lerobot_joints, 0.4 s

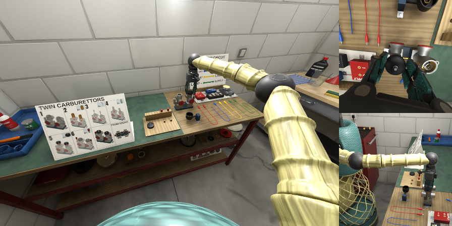R joints 103 21 76 59 105 88 -152, 965 -117 151, 1 0 -100, -15 99 0, 48. Torso joints 596. Camera 136 4 592, 77 4 -63, 6 -100 0
{"j1.pos": 103.2, "j2.pos": 21.0, "j3.pos": 75.9, "j4.pos": 59.3, "j5.pos": 105.3, "j6.pos": 88.2, "j7.pos": -151.9, "grip.pos": 43, "t1.pos": 595.6}

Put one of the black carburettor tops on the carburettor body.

{"j1.pos": 103.0, "j2.pos": 21.2, "j3.pos": 75.8, "j4.pos": 59.5, "j5.pos": 105.1, "j6.pos": 87.8, "j7.pos": -151.8, "grip.pos": 40, "t1.pos": 595.6}
